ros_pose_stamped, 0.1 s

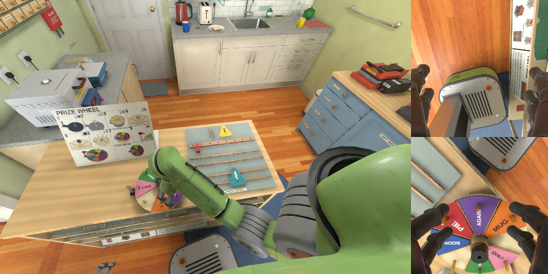R 348 35 968, 0 1 -100, -59 80 0, 78, tips 19 -47 146, 18 47 146, -18 47 146, -18 -47 147. L 163 427 687, 0 0 -100, 95 -30 0, 126, tips 18 74 147, 18 -74 147, -18 -74 147, -18 74 147. Base. Head -20 52. Camera 102 10 1616, 58 -23 -79, -34 -94 2
right_pose: {position: {x: 0.3481, y: 0.0345, z: 0.9681}, orientation: {x: -0.312, y: 0.950, z: 0.003, w: 0.003}}
right_gripper: {position: 0.0784}
right_thumb: {thumb_x: 0.0185, thumb_y: -0.0471, thumb_z: 0.1464}
right_index: {index_x: 0.0184, index_y: 0.0472, index_z: 0.1464}
right_middle: {middle_x: -0.0184, middle_y: 0.0473, middle_z: 0.1464}
right_ring: {ring_x: -0.0184, ring_y: -0.0473, ring_z: 0.1466}
left_pose: {position: {x: 0.1632, y: 0.4270, z: 0.6866}, orientation: {x: 0.808, y: 0.590, z: 0.002, w: 0.001}}
left_gripper: {position: 0.1261}
left_thumb: {thumb_x: 0.0184, thumb_y: 0.0740, thumb_z: 0.1466}
left_index: {index_x: 0.0184, index_y: -0.0741, index_z: 0.1465}
left_middle: {middle_x: -0.0184, middle_y: -0.0740, middle_z: 0.1466}
left_ring: {ring_x: -0.0184, ring_y: 0.0741, ring_z: 0.1465}
base: {forward: 0.0000, left: 0.0000, turn_left: 0.000}
head: {pan: -0.348, tilt: 0.910}

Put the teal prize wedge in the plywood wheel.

right_pose: {position: {x: 0.3486, y: 0.0344, z: 0.9678}, orientation: {x: -0.312, y: 0.950, z: 0.003, w: 0.004}}
right_gripper: {position: 0.0781}
right_thumb: {thumb_x: 0.0185, thumb_y: -0.0470, thumb_z: 0.1464}
right_index: {index_x: 0.0184, index_y: 0.0475, index_z: 0.1466}
right_middle: {middle_x: -0.0184, middle_y: 0.0478, middle_z: 0.1464}
right_ring: {ring_x: -0.0184, ring_y: -0.0470, ring_z: 0.1466}
left_pose: {position: {x: 0.1633, y: 0.4272, z: 0.6865}, orientation: {x: 0.808, y: 0.590, z: 0.002, w: 0.001}}
base: {forward: -0.0005, left: 0.0005, turn_left: 0.024}
